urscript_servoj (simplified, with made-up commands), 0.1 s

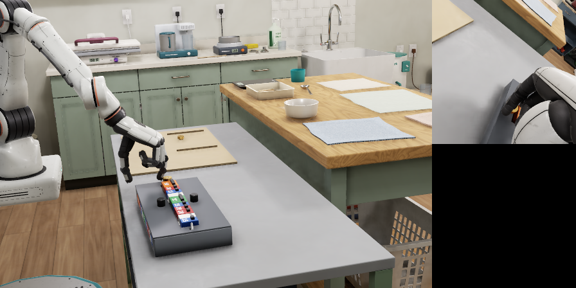R joints 52 9 117 31 48 -96, 456 -332 81, -5 0 -100, 100 2 -5, 46, tips 21 18 176, 22 110 178, 9 62 105, -14 57 94, -30 56 85. Torso joints 405. Base. Camera 339 -1883 605, 20 94 -27, 97 -23 -5
servoj([0.9106, 0.1635, 2.0354, 0.5398, 0.8335, -1.6763])
rq_move(169)
set_thumb([0.021, 0.018, 0.176])
set_index([0.022, 0.110, 0.178])
set_middle([0.009, 0.062, 0.105])
set_ring([-0.014, 0.057, 0.094])
set_little([-0.030, 0.056, 0.085])
set_torso([0.405])
set_base([0.000, 0.000, 0.0000])

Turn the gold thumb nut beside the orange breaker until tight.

servoj([0.8736, 0.1717, 2.0232, 0.5361, 0.8099, -1.6305])
rq_move(164)
set_thumb([0.021, 0.019, 0.176])
set_index([0.022, 0.115, 0.178])
set_ring([-0.014, 0.057, 0.093])
set_little([-0.031, 0.056, 0.084])
set_base([0.000, 0.000, -0.0001])
